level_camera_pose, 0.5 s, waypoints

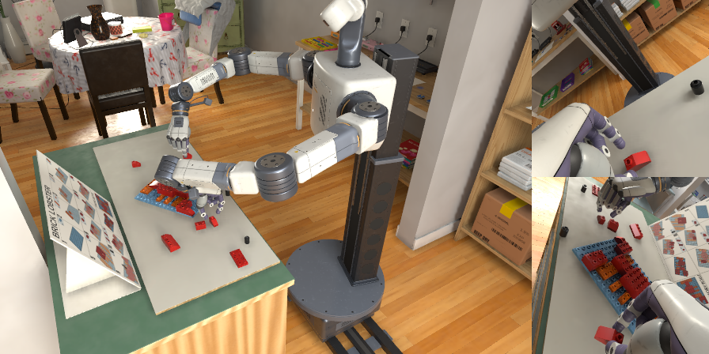R -306 806 1280, 0 100 -1, -4 -1 -100, 3, tips 15 33 124, 16 57 126, 7 45 63, -10 43 56, -22 42 51. L -177 834 969, 0 100 0, -82 0 -58, 16, tips 15 -25 124, 15 -69 125, 7 -43 74, -10 -40 66, -21 -39 60. Base. Camera 888, 0 58 81, 100 1 0
R424702570500600499496499400003t500500500i500500500m500500500r500500500l500500500 L456709492500600500418500442016t500500500i500500500m500500500r500500500l500500500 B500500500

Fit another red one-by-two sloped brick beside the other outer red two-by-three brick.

R444701544499600498462498407000t502519493i503482492l501499501 Ll500500499
